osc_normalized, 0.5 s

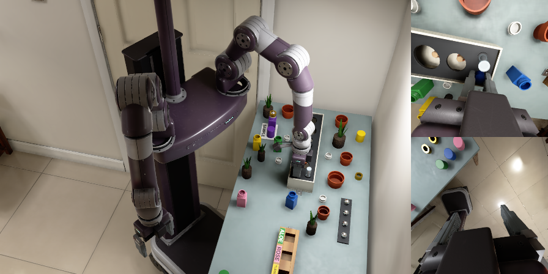R 299 -405 1053, 0 0 -100, 0 -100 0, 94. L 357 233 879, 0 0 -100, 50 -87 0, 23. Base. Camera 954 -763 2210, -53 47 -71, 70 71 -5

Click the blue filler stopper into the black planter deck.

[-0.006, -0.003, 0.001, 0.000, 0.000, 0.000, -1.00, -0.004, -0.002, -0.049, 0.000, 0.000, 0.000, 0.99, 0.000, 0.000, 0.000]
